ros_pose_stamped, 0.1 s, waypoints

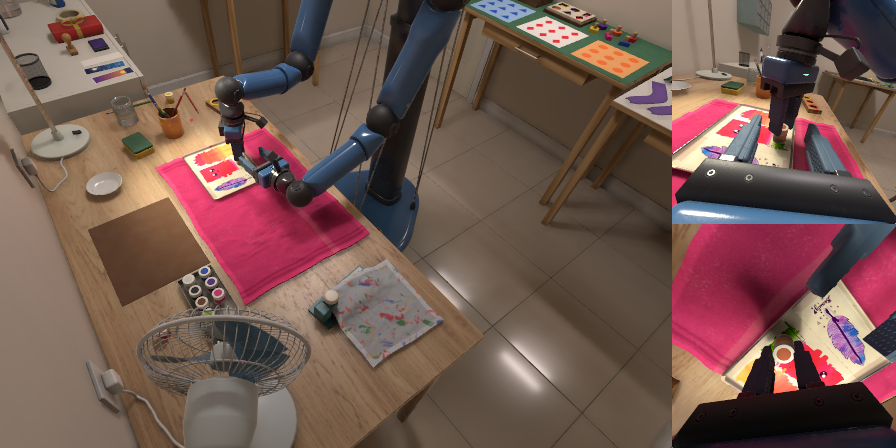R 546 -117 797, 0 0 -100, 65 76 0, 29. L 549 -34 838, 0 -100 -7, -100 0 0, 60. Base. Camera 1043 797 1656, -47 -44 -76, -73 69 5
right_pose: {position: {x: 0.5461, y: -0.1174, z: 0.7974}, orientation: {x: -0.349, y: -0.937, z: 0.000, w: 0.000}}
right_gripper: {position: 0.0289}
left_pose: {position: {x: 0.5487, y: -0.0335, z: 0.8385}, orientation: {x: 0.516, y: -0.516, z: 0.482, w: 0.484}}
left_gripper: {position: 0.0605}
base: {forward: 0.0000, left: 0.0000, turn_left: 0.000}

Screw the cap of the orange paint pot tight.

right_pose: {position: {x: 0.5454, y: -0.1178, z: 0.7960}, orientation: {x: -0.492, y: -0.871, z: 0.000, w: 0.000}}
right_gripper: {position: 0.0251}
left_pose: {position: {x: 0.5484, y: -0.0327, z: 0.8389}, orientation: {x: 0.520, y: -0.513, z: 0.478, w: 0.488}}
